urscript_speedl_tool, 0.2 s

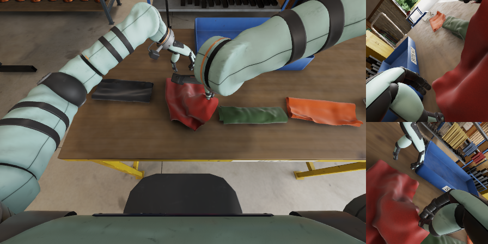R 77 342 259, -5 100 -8, 35 9 93, 0, tips 13 39 103, 17 50 105, 4 51 104. L 1 394 435, 3 100 -2, -98 3 -21, 45, tips 12 -11 104, 18 -68 105, 3 -68 105. Base. Head 0 55. Camera 475, 0 89 45, 100 0 0

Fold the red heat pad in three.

speedl(in_tool([0.002, 0.009, 0.021, 0.00, 0.00, 0.00]), a=5) # right
rq_move(255) # right
set_thumb([0.000, 0.000, 0.000]) # right
set_index([0.000, 0.000, 0.000]) # right
set_middle([0.000, 0.000, 0.000]) # right
speedl(in_tool([0.010, -0.025, 0.015, 0.03, 0.02, 0.06]), a=5) # left
rq_move(112) # left
set_thumb([0.000, 0.000, 0.000]) # left
set_index([0.000, 0.000, 0.000]) # left
set_middle([0.000, 0.000, 0.000]) # left
set_base([0.000, 0.000, 0.00])
set_head([0.00, 0.00])
